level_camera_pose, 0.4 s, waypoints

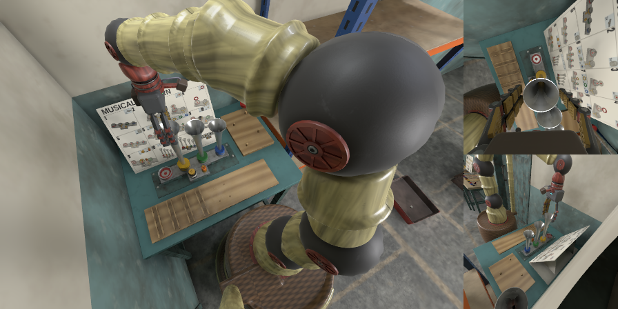R -203 492 385, 0 100 0, -22 0 97, 84. Camera 779, 0 86 51, 100 0 0
R449623346500600500478500597084

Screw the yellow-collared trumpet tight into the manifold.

R449623346500600500409500541084
